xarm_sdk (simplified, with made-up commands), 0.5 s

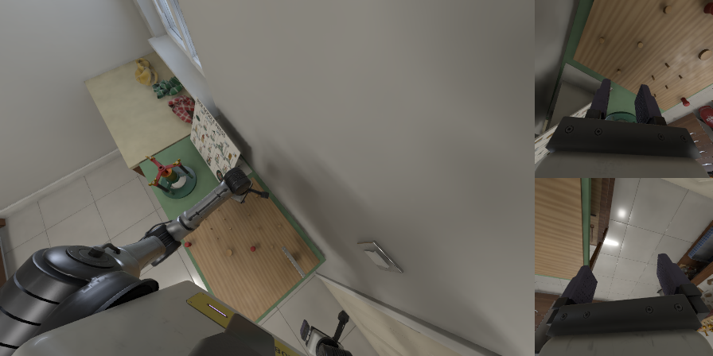R 50 -250 203, 0 0 -100, 0 -100 0, 94. L 362 222 209, 0 0 -100, -100 0 0, 40. Base. Head 27 68. Camera 211 26 960, 33 17 -93, 46 -89 0
right.set_servo_cartesian([50.2, -250.0, 202.6, 179.8, 0.0, 0.0])
right.set_gripper_position(850)
left.set_servo_cartesian([362.4, 221.8, 208.8, -179.9, 0.3, -90.1])
left.set_gripper_position(362)
base.move(0.0, 0.0, 0.0)
head.move(27.2, 68.0)

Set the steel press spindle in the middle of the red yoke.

right.set_servo_cartesian([50.1, -250.0, 202.8, 179.9, 0.0, 0.0])
left.set_servo_cartesian([313.2, 107.2, 182.4, -180.1, -0.1, -101.1])
